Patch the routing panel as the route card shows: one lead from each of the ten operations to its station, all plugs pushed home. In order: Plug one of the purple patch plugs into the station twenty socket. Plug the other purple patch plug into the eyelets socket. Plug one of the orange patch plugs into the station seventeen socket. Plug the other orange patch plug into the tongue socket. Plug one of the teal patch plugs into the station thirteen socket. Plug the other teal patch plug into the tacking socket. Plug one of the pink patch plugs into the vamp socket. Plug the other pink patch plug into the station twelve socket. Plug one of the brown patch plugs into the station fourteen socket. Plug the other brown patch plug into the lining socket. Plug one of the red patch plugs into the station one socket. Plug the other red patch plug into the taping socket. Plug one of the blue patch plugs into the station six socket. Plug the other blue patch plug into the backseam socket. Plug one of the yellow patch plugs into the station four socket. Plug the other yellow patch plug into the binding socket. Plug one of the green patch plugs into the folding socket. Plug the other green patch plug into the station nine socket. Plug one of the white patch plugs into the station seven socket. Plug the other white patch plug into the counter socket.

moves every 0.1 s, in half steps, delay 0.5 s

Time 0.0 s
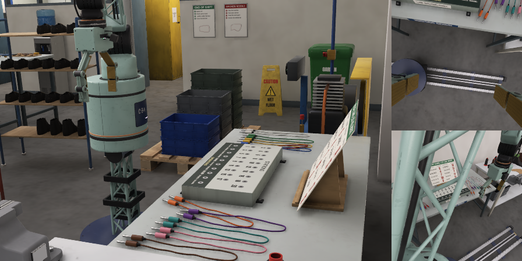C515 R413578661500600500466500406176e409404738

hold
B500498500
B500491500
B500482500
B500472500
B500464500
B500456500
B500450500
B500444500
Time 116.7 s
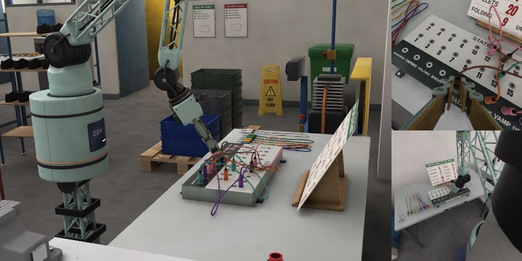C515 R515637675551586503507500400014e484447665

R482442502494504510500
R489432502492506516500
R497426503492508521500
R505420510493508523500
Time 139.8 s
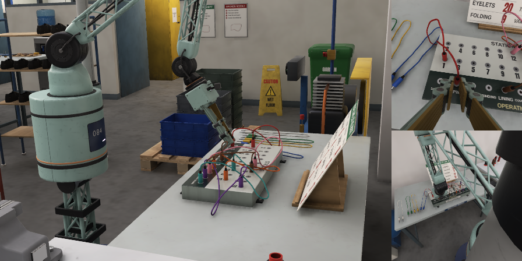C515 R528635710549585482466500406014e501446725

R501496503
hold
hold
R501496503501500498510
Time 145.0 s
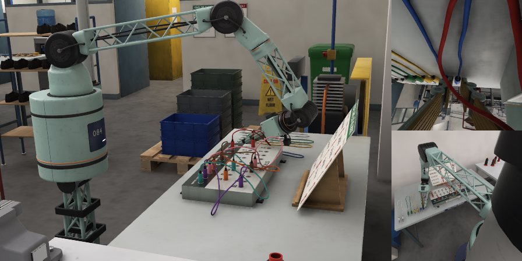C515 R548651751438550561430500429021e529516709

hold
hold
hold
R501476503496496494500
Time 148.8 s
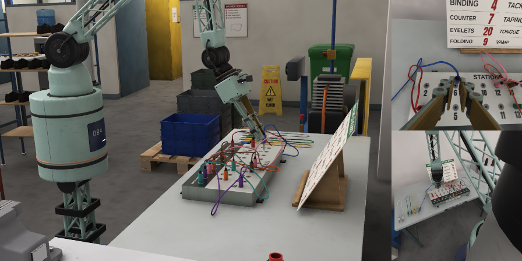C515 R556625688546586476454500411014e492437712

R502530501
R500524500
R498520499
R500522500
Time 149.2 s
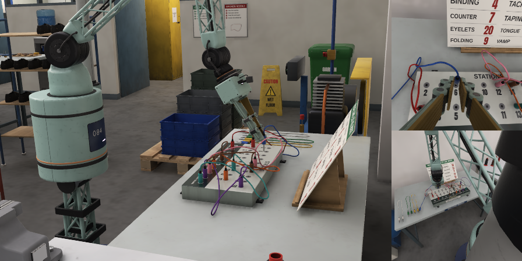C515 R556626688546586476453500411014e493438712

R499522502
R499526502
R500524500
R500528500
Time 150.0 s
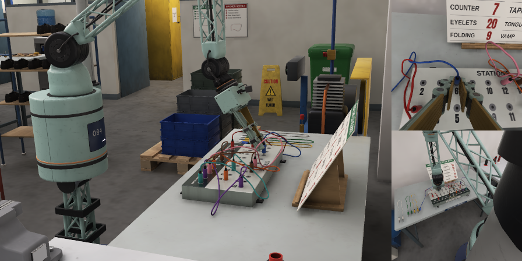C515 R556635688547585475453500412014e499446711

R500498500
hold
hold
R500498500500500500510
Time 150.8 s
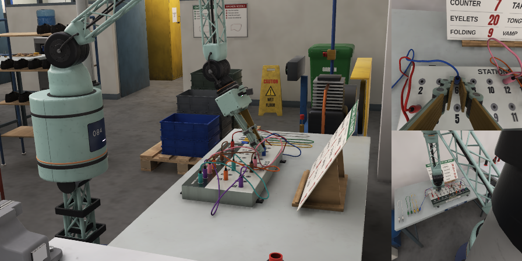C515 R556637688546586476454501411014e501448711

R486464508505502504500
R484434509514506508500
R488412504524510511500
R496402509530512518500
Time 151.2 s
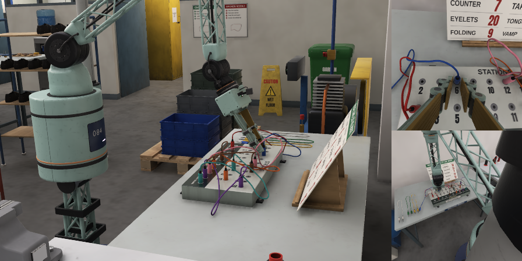C515 R556637688546586476454500411021e501448711

R501400526531510520500
R506424552529506524500
R507460578527500530500
R513486595525496531540
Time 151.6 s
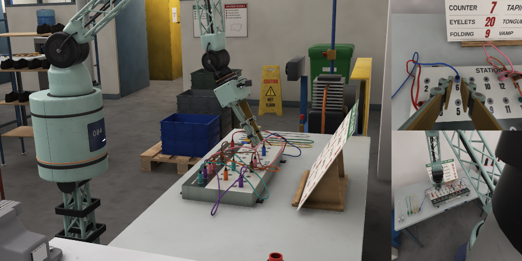C515 R553624690541589482449506414021e490434710

R511504601524496533540
R507510599524496533540
R509512600523496535536
R506514601523496535500
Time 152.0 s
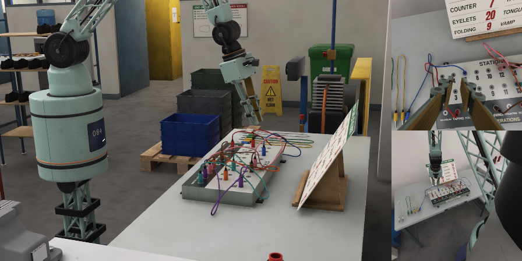C515 R553608700525597499443514419021e478422711

R509516600523496535500
R508518602523496535500
R508522602521496534500
R505534594521498534500
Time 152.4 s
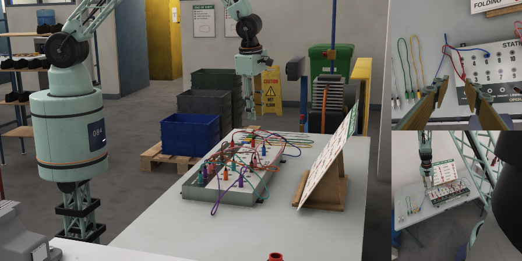C515 R555609721501599514442512420058e486430717

R505554577521500534500
R505570553522502532500
R505578532520506531500
R503578514519508529500
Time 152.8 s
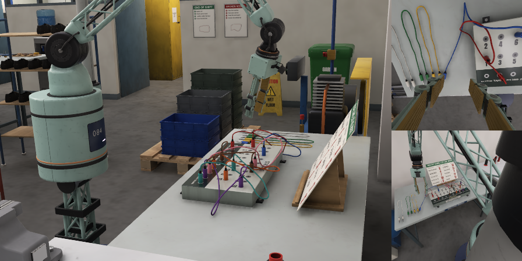C515 R557612740478595525441508419066e496440722

R502578505519510524500
R500572500517510522500
R499556497513508516500
R501542498508506507500
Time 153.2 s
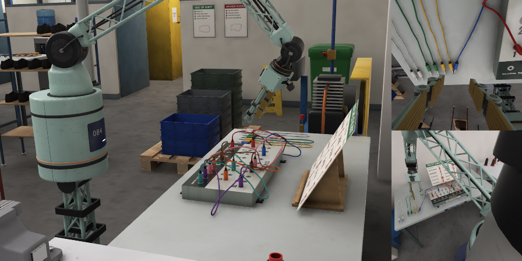C515 R558623754456583535441502420066e512464727

R500520500
hold
hold
R500500500500500500500
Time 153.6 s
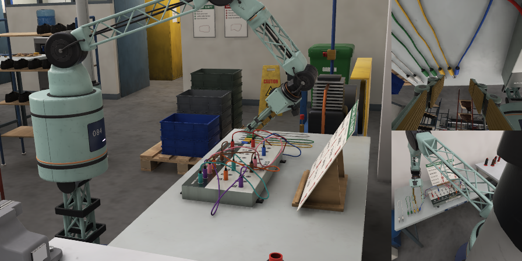C515 R559639755444568546436499423066e525496721

hold
hold
R495514496511502511463
R493528491519504522460
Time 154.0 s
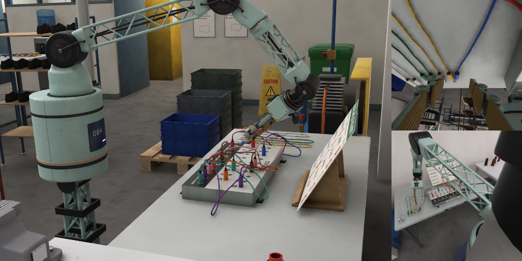C515 R559642755444567548435500424066e526499720

R495528490516504519460
R497508497510502508467
hold
hold
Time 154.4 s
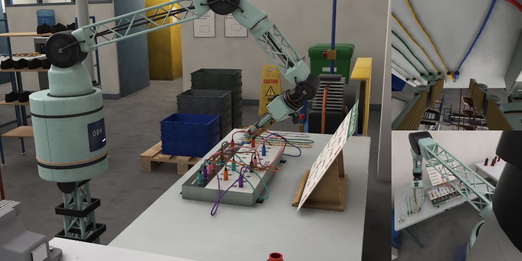C515 R559642755443566549435500424066e526499720

hold
R498502499
R494518504504500506500
R493532508507502509500
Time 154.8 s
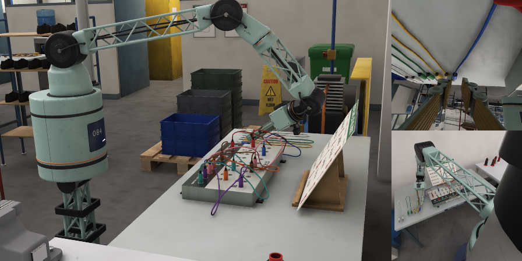C515 R558645754438556555434501425022e529514715

R493530506505502508500
R497514503
R502506511
R505504519
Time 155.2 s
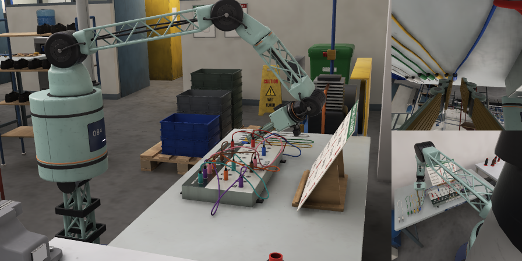C515 R558647754437554556434501425021e529516714

R491500522
R479500522
R477500515
R484500509
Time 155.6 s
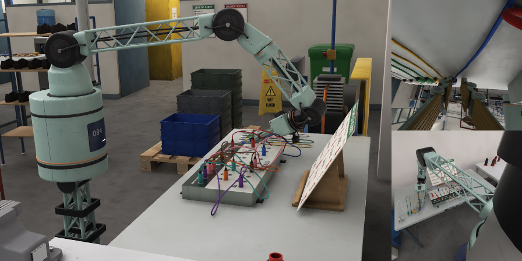C515 R557651755436550558433500426021e530523714

R490500505
R494500504
hold
hold
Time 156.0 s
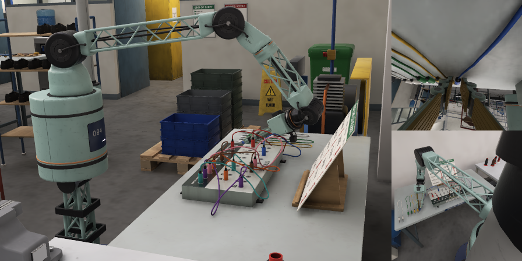C515 R554651760436550558433500426021e530520717

R500500500500500500479
R500502500
hold
hold
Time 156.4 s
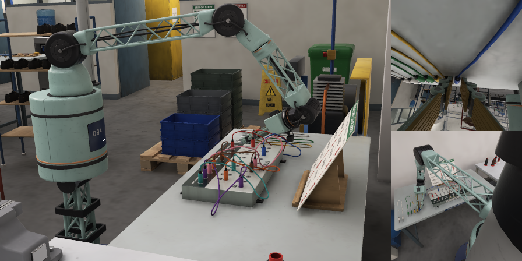C515 R552651761436550558433500426021e530519718

hold
hold
hold
R500476500496500494500
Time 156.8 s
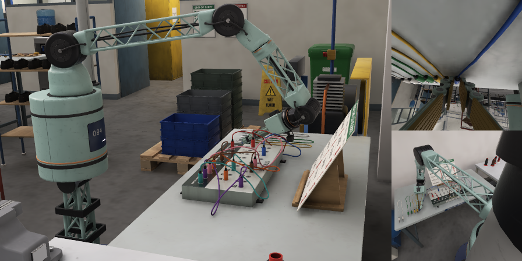C515 R552651761436550558433500426014e530519718

R497452501490498488500
R497434503484498479500
R497432503481496476500
R497430503481496476500
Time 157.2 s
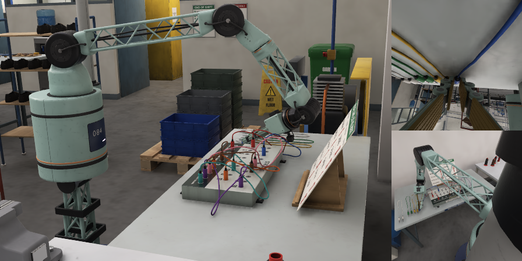C515 R552651761436550558433500426014e530519718

R495428507482496474500
R493430506482494474500
R492430503483494472500
R493430502483494472500
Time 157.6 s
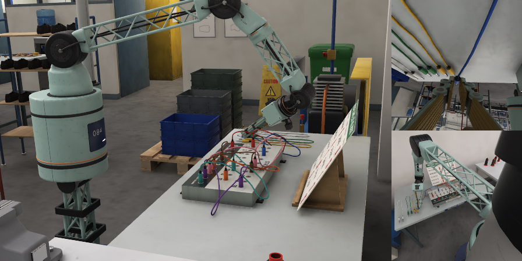C515 R552640761443563553433502426014e525495721

R490430494483496472500
R487434484481496471500
R484442470482498469500
R482450459482500469500
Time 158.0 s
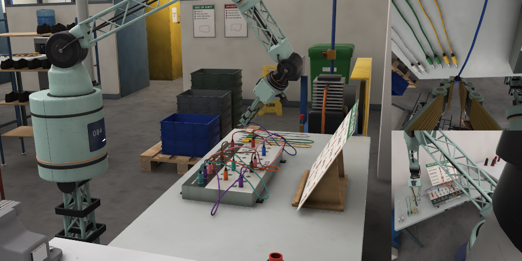C515 R550625762457579544435507424014e513466727

R480464447482500469500
R478478440479500471500
R479486438479500471500
R476490439477498470500
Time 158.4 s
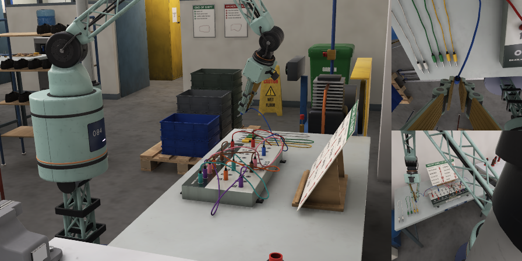C515 R547611759476591533439512422014e496440731

R476492439477498472500
R477496438475498471500
R477500438477498472500
R476504439475496471500
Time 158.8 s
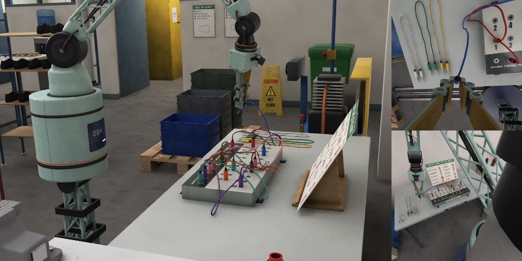C515 R543605747499598521442517420014e481423729

R476520439473494475500
R473544442475492475500
R474570451474490477500
R482570474473488481500
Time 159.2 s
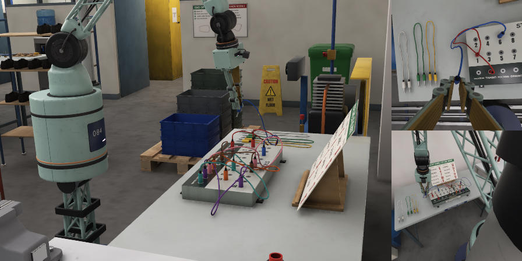C515 R538604735518598508447517417014e472416729

R488568491473488485500
R494564500476488489500
R494550504484490492500
R497538503493494497500
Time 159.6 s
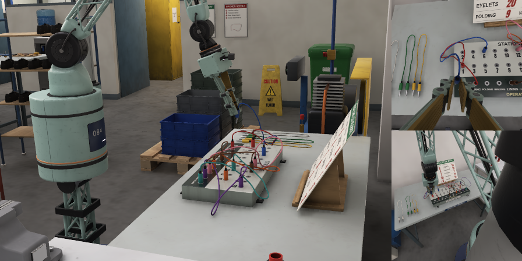C515 R534609723537593494455513412014e471415729

R500524500
hold
R500500500500500500500
R502500501
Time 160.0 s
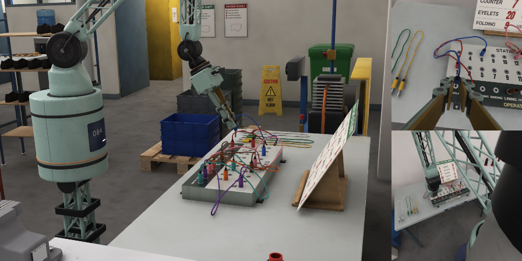C515 R531623721549586483465501406014e490433735

R502502501
R500514500
R499526502
R501530503
R500526500
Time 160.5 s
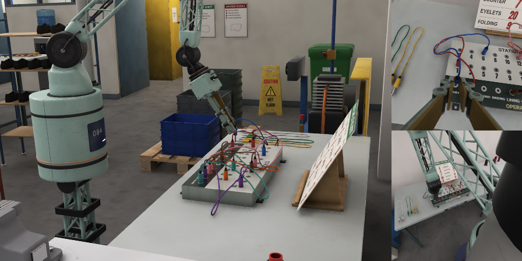C515 R531626721549586483466500406014e492435736

R500520500
R500522500
R500524500
R498526499
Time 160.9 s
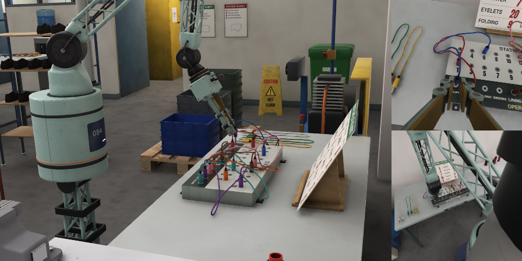C515 R531630722549586483466500406014e496440737

R497524501
R499528502
R500522500
R500514500
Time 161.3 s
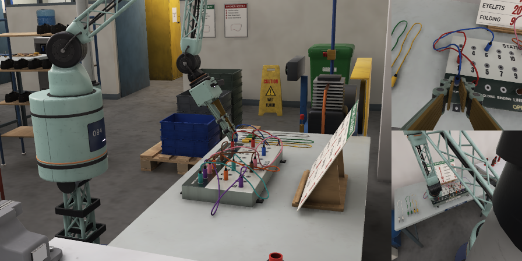C515 R532633722549585483466500406014e499444737

R500508500
R500502500
R500500500
hold
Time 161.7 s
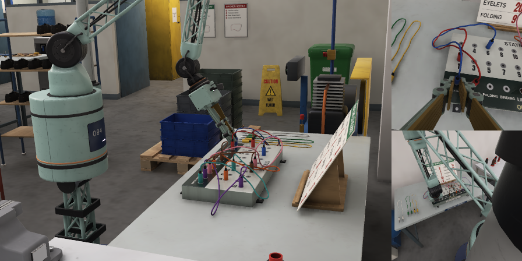C515 R531637722550585482466500406014e502448737

R499500502
hold
R499500502500500500510
R500500500500500500507
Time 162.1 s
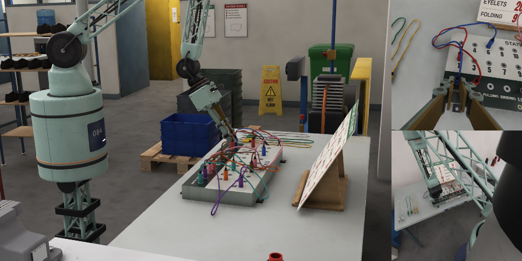C515 R531637722549585482466500406014e502448737

hold
hold
R497498501
R490480503503500503500
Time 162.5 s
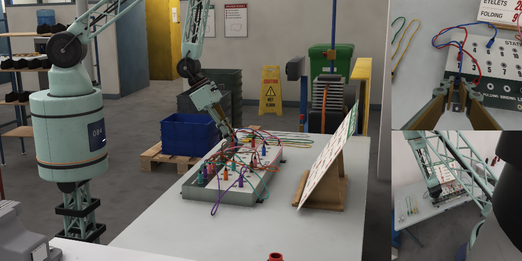C515 R531637722549585482466500406014e502448737

R485460505506502507500
R485440505510506512500
R492430503515508517500
R498422499520508521500
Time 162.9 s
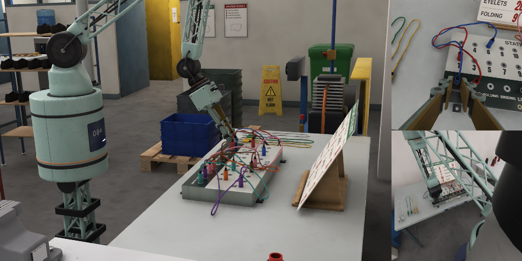C515 R531637722549585482466500406021e502448737

R504418501521508523500
R515426517519506524500
R524438537519502524540
R536462557517496528540
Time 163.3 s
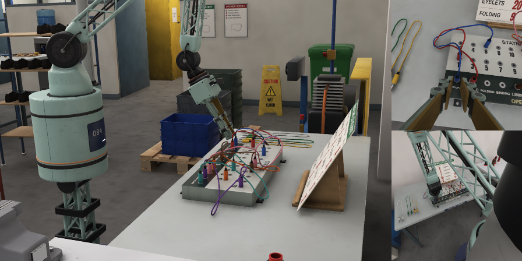C515 R529630723545588485464502407021e494438736

R541484565516494530540
R549496573516492532534
R546506576515492534500
R545512573515492534500
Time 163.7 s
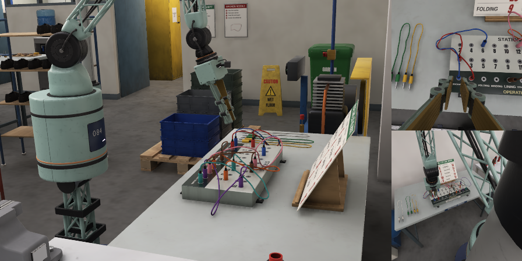C515 R529613724531595494457508410021e476419729

R544516575515492534500
R544516575516492532500
R543520572514492531500
R541530567513492533500
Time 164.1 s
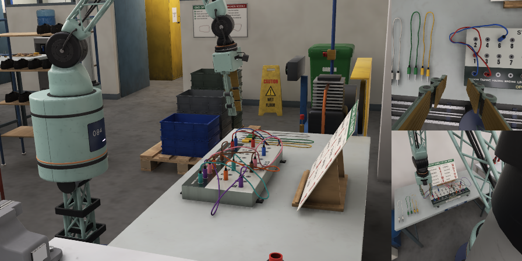C515 R538608739506600507459509409066e479422733

R537542559513494533500
R530554546511496532500
R520560531512498530500
R514566520511498528500
